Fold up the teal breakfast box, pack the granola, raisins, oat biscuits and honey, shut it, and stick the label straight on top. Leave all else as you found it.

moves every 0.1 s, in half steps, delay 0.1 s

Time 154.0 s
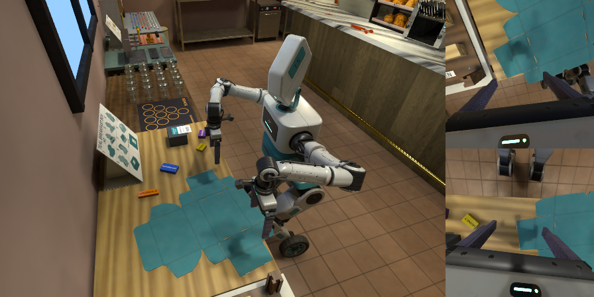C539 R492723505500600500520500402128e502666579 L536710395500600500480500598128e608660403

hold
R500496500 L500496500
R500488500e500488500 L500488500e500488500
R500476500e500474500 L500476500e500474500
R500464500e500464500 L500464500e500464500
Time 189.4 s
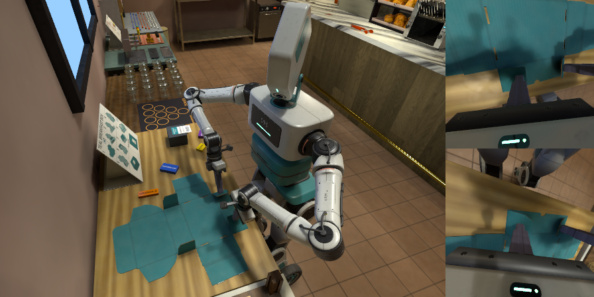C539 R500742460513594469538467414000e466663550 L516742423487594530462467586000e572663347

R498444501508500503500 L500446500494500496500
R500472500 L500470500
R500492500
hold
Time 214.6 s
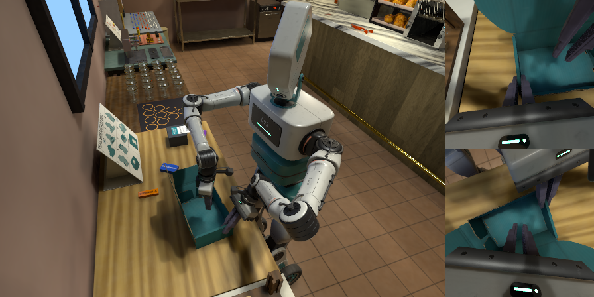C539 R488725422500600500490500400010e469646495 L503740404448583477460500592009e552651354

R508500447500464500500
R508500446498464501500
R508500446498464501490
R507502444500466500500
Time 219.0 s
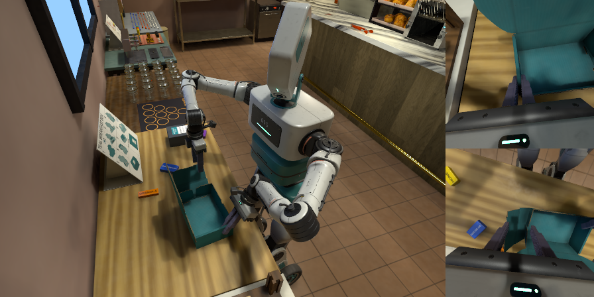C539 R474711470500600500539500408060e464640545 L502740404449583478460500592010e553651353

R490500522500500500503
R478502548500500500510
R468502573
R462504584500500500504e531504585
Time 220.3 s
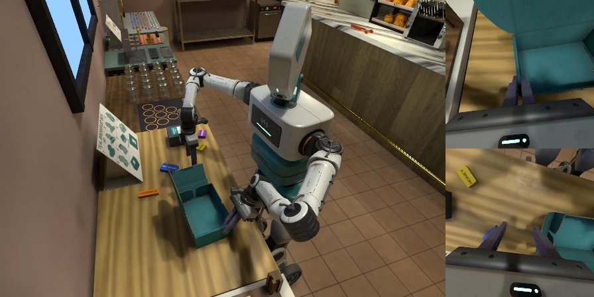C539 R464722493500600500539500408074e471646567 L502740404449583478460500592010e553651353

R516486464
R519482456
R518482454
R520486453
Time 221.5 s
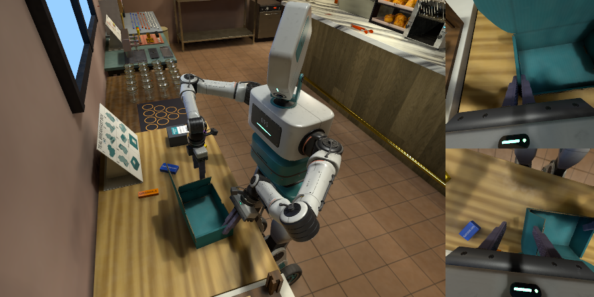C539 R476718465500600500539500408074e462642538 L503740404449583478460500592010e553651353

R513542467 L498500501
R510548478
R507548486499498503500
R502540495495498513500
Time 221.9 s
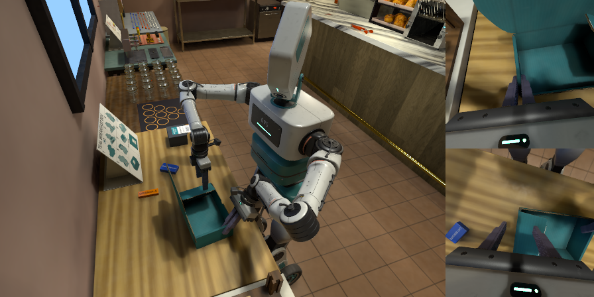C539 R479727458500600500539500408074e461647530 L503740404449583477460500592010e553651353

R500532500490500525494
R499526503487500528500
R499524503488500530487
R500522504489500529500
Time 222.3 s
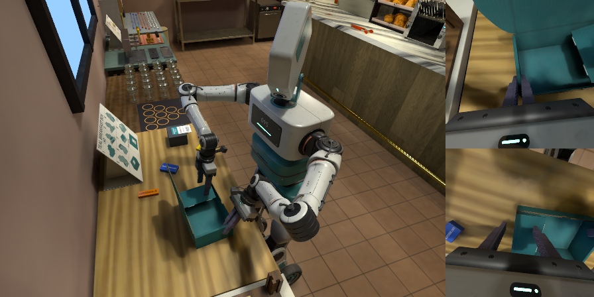C539 R479734457484598493540500408068e461650529 L502740404448583478461500592010e553651353

R501520506492498530492
R499520507497498530500
R498518510501498530491
R498514510505498531500
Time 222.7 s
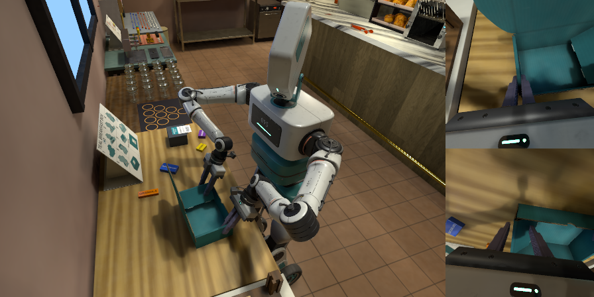C539 R479738458461591486540502408053e462653524 L502740404448583478461500592010e553651353

R498512510509498529500
R499508507507500519500
hold
hold
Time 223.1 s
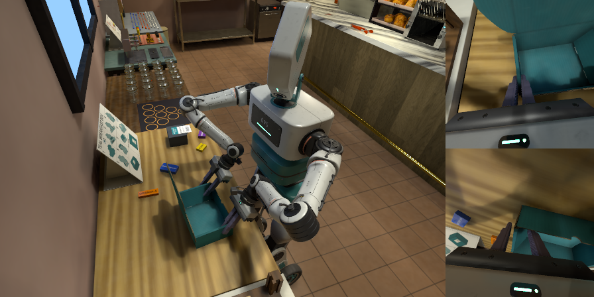C539 R479740459444582487539513409044e463658513 L502740404448583478461500592010e553651353

R497502504504500498464
hold
hold
hold
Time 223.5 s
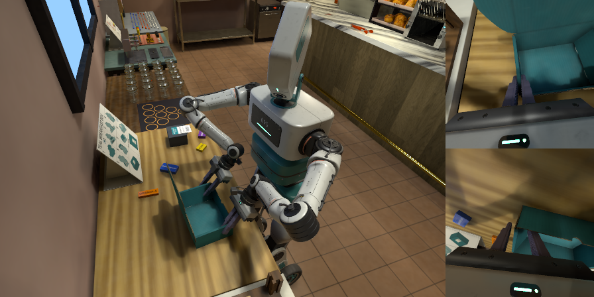C539 R479741459444582488539514409044e463657513 L502740404448583478461500592010e553651353

R498500501501500502500
hold
hold
R497504504505502502500
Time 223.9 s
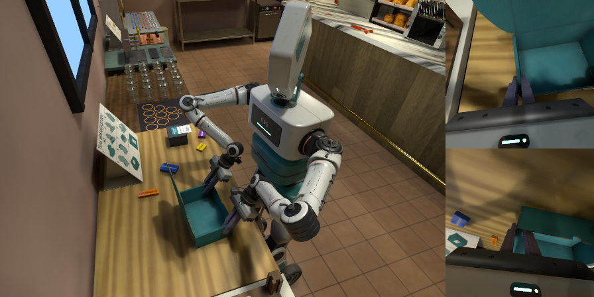C539 R479740459445582485540510409020e463657515 L502740404448583478461500592010e553651353

R497504504500502500500
R497504504497500499500
R497504504496502497500
R496502502496502497500
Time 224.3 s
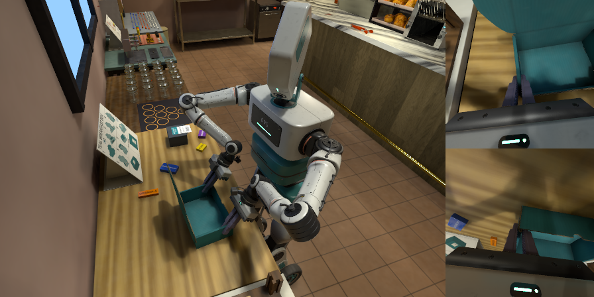C539 R479740460447583480540504409011e462657520 L502740404448583478460500592010e553651353

R498500501496500497500
R498498501497500499500
hold
hold
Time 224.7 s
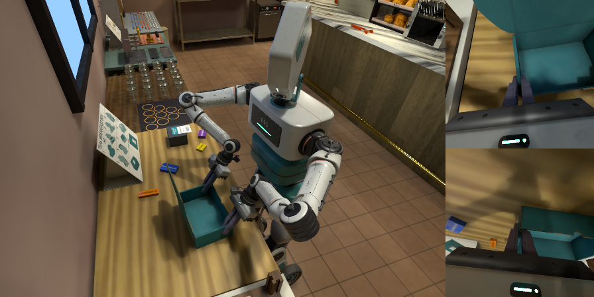C539 R478741460449583477540500408009e462657523 L502740404449583478460500592010e553651353

hold
hold
L500500500500500500513
hold
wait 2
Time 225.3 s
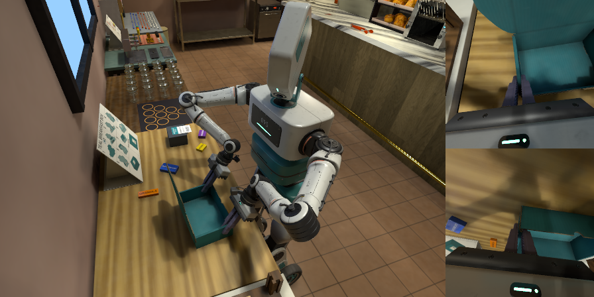C539 R478740460449583478540500408009e462657523 L502740404448583478460500592010e553651353

hold
hold
L496490497500500496500
L489470494503500488500
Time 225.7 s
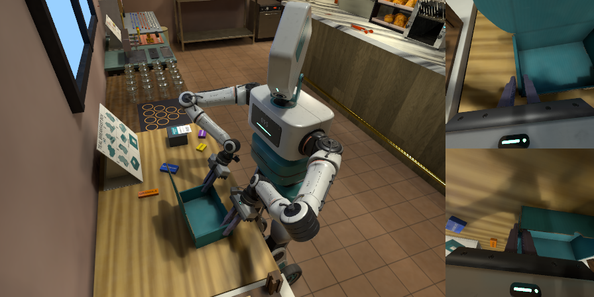C539 R478740460449583478540500408009e462657523 L502740404449583478460500592023e553651353

L479448497509500481500
L472432502511498473500
L461440525513498472495
L453466560512500474500
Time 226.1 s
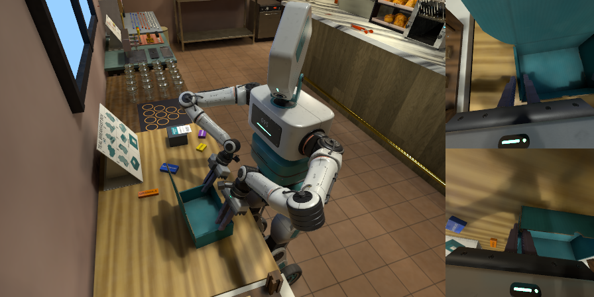C539 R478740460449583478540500408009e462657523 L497728404463591483460501591023e554639353

L450488581510500478491e420484560
L449498590509500481500e416496570
L449500590508500483488
L449500590508500485500
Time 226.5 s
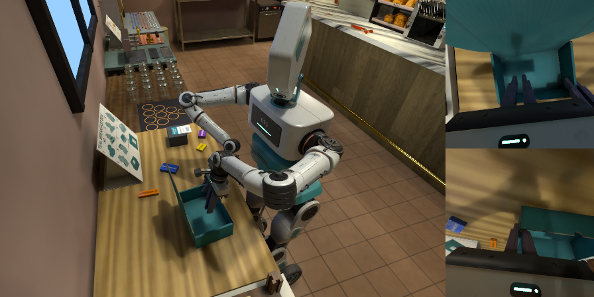C539 R478740460449583478540500408009e462657523 L486725422479597490460501592008e539634366

L449500588508500485500
L449498588508500483500
L449500588508500483492
L448500586508500485500
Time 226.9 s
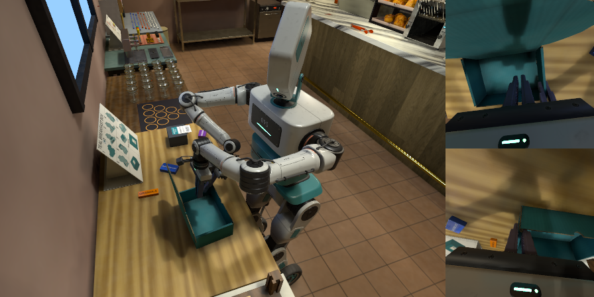C539 R478740460449583478540500408009e462657523 L474725441492600496460501592000e524639383

L457510569508500489500
L473530541504500494500
R500500500 L486538518
R498502501 L495534503
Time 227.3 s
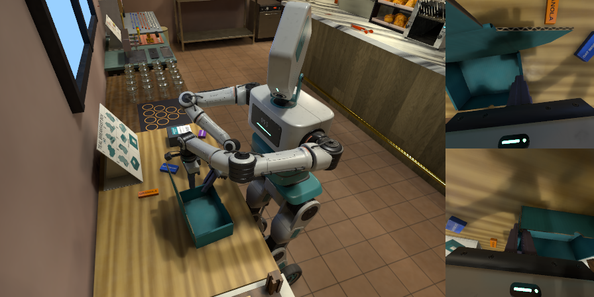C539 R478740460449583478540500408009e462657523 L467729454501600500460501592000e517646400

R497504504 L498524496
R497504504 L500520496
R496506502 L499524494
L499530494
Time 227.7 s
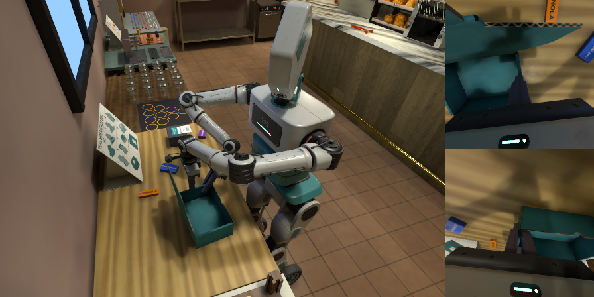C539 R478741460449583477540500408009e462657524 L467732455500600500460500592000e516648401

L499536494
R496504502 L499540494
L499542494
hold
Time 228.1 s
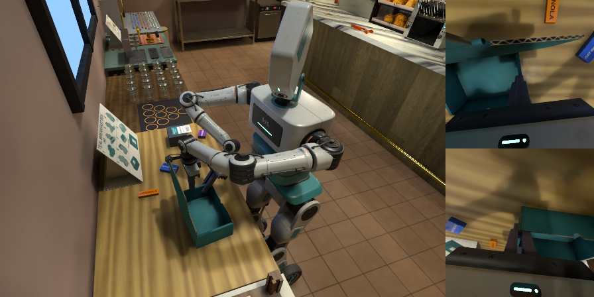C539 R478742460449583477540500408010e462657524 L467732455500600500460499592000e516648401

R498500501500500500510 L499528494
R498494501 L500506496
R498490501 L500496496
L498494496
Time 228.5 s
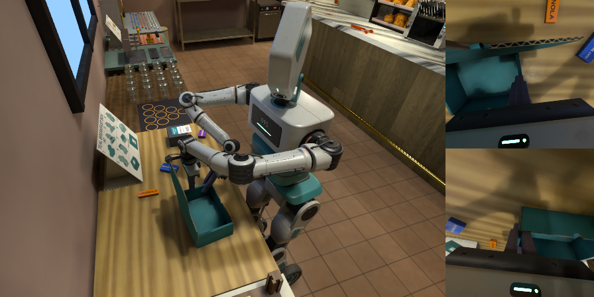C539 R478741461449583477540499408009e462658524 L467732455500600500460500592000e516648401

hold
L499498498500500500500
hold
hold
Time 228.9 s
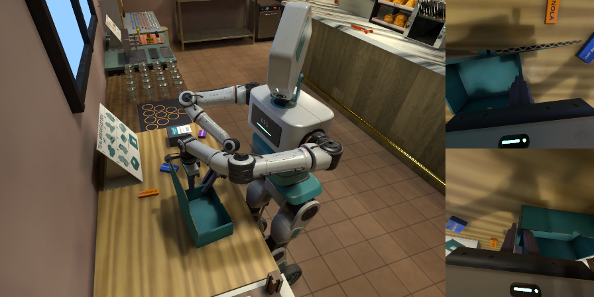C539 R478740461449583477540500408020e462657525 L466731454500600500460500592000e516648401

hold
hold
hold
L502500499
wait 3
L504478494
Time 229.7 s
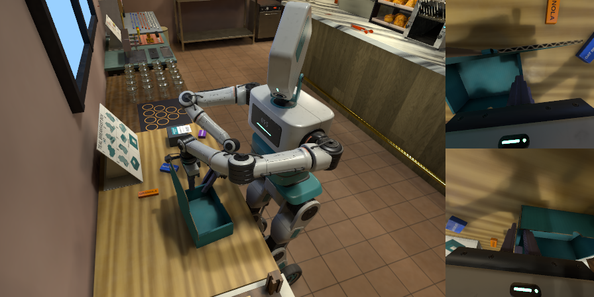C539 R478740460449583477540500408020e462657524 L467731454500600500460500592000e517648400

L509458482
L522456452
R499496498 L536468421
R499476498 L542476405e544470411
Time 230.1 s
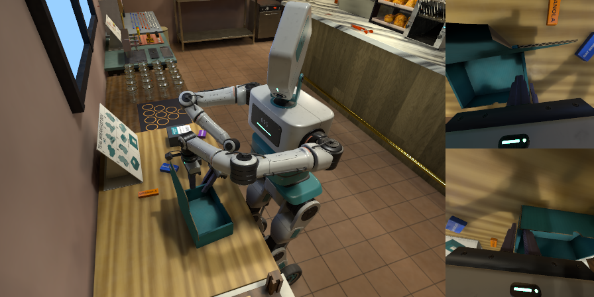C539 R478740461449583477540499408020e462657524 L469724449500600500460500592000e519643394

R498450501e499462503 L543480403
R491428509503502496500 L543480403
R480422518506502489505 L544480404
R465448534510502478500 L544482404
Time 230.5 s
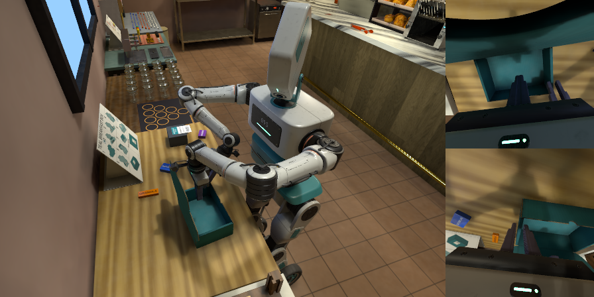C539 R477730461450584478540500408020e461649527 L478719428499600500460500592000e530638375

R451478547512504470508 L542480405
R447498551513506467500 L542480405
R447506551513506467504 L543482403
R447506551515504466500 L543482403e575490454
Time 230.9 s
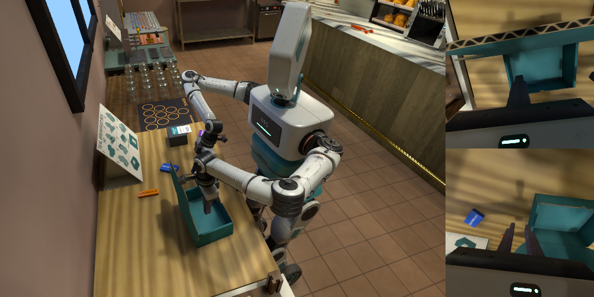C539 R467723470467594487537500407028e464640547 L488715407499600500460500592000e545636359

R443506549514504465505 L541480404499498498500
R431506537512506468500 L542480405
R417504521510506473505 L544482404
R409502494508506483500 L542482405
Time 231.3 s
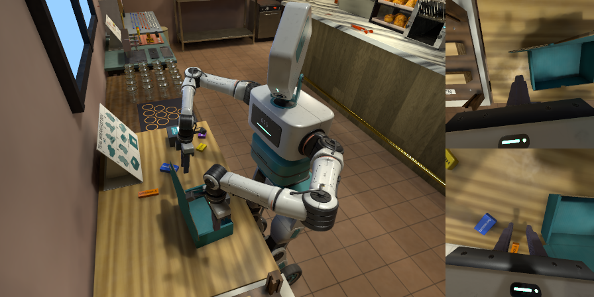C539 R454725480492600496533499406037e467641555 L497711386500600500459500591000e563635350

R404502470504506494505 L540482411
R403502457503506501500 L532486427
R403500453501506502505 L523492450e532500494
R405502452501506502500 L510496473e513496499
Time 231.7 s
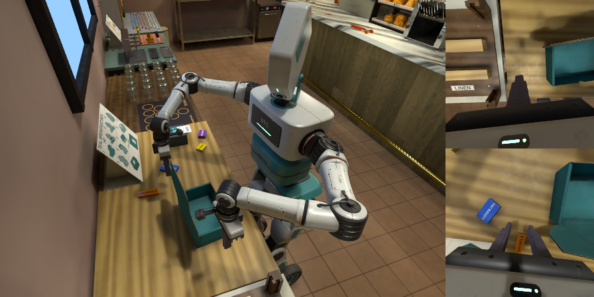C539 R433725475501600500529500404047e463643543 L506707367500600500459500591000e578637345

R405508452500506504503 Le504496500
R419528459500506504500 L500500500
R437550470
R464556484500502504500
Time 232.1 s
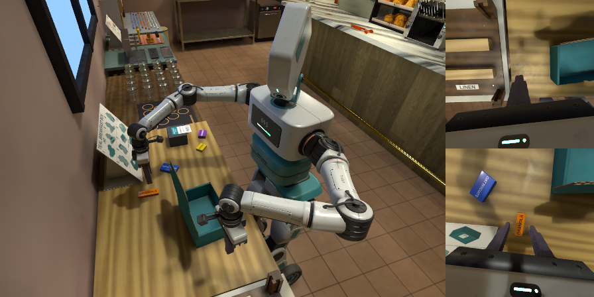C539 R414727466502600500524499403055e462648522 L507706363500600500459500591000e580637345

R486550493
R496530500
R498510501501500502500
hold
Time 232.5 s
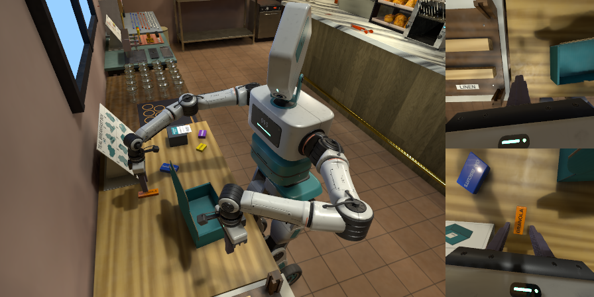C539 R409737464500600500523500403055e463655514 L507706363500600500459500591000e580636345

hold
hold
R503516501500500500497
R505534502500498500500
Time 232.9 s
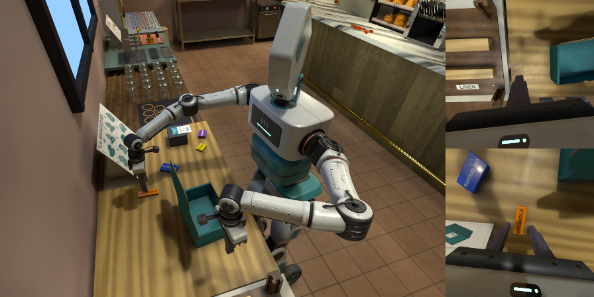C539 R409737464500600500523500403055e463655514 L507706363500600500459500591000e580636345

R507550501
R507554501500498500500
R504548500500498500497
R500532500
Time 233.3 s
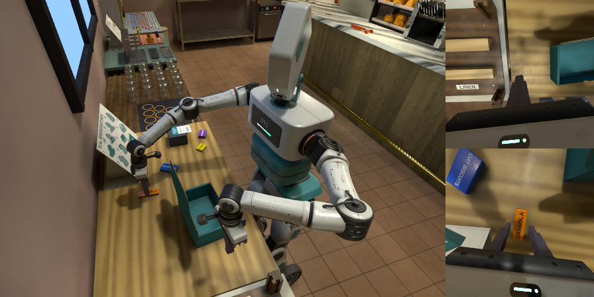C539 R411747464500600500525500403052e464660513 L507706363500600500459500591000e580636345

R500516500500500500497
hold
R500500500500500500497
hold
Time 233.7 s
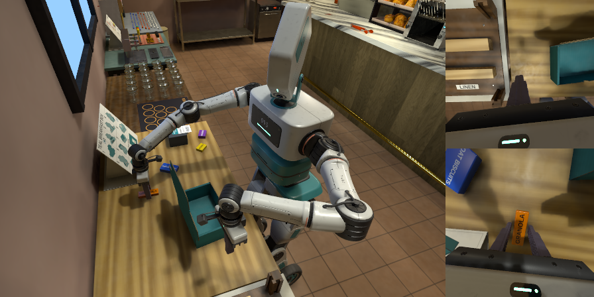C539 R411751464500600500525500403046e464663512 L507706363500600500459500591000e580636345

R500500500500500500497
hold
R500500500500500500497
hold
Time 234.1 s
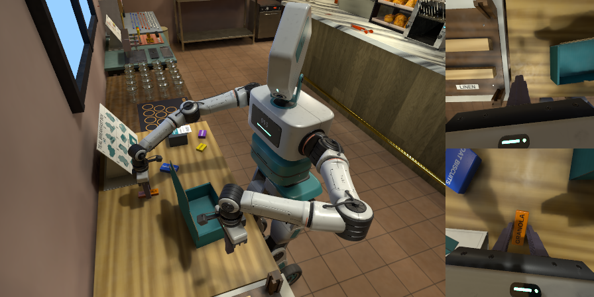C539 R411751464500600500525500403040e464663512 L507706363500600500459500591000e580636345

R500500500500500500497
hold
R500500500500500500497
hold
hold
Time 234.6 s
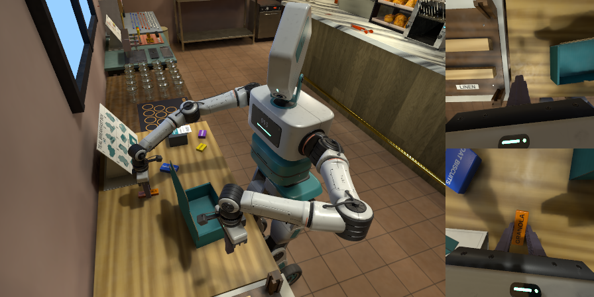C539 R411751464500600500525500403033e464663512 L507706363500600500459500591000e580636345

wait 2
R500476500
R500448500
R498420501
R503406501e492442526
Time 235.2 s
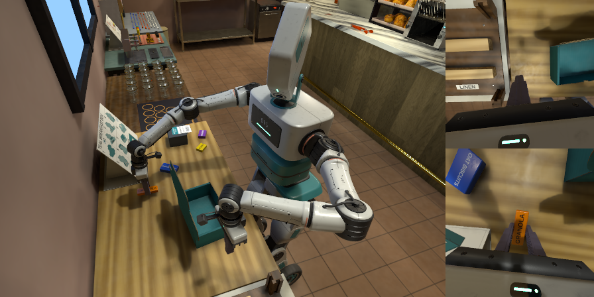C539 R411744464500600500525500403033e464660514 L507706363500600500459500591000e580636345

R522408505500500500500e490436544
R547424511500498500500
R575454518500496500500
R593482520500496500500
